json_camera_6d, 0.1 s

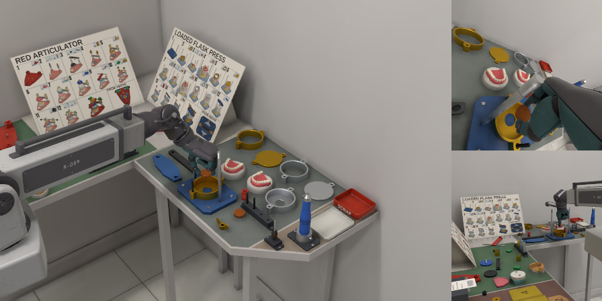R -58 62 1826, 1 82 57, 100 -1 0, 12, tips 15 23 122, 15 68 123, 7 33 70, -8 29 64, -17 31 57. Base. Camera 2029, -1 -82 -57
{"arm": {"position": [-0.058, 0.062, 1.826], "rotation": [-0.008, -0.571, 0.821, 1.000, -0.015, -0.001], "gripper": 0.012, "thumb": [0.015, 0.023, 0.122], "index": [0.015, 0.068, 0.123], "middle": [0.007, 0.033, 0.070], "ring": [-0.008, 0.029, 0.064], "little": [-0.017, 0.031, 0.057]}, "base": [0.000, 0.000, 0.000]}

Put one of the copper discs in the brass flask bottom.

{"arm": {"position": [-0.057, 0.085, 1.842], "rotation": [-0.008, -0.572, 0.820, 1.000, -0.015, -0.001], "gripper": 0.000, "thumb": [0.016, 0.036, 0.119], "index": [0.016, 0.056, 0.121], "middle": [0.007, 0.032, 0.071], "ring": [-0.008, 0.029, 0.063], "little": [-0.017, 0.031, 0.058]}, "base": [0.000, 0.000, 0.000]}
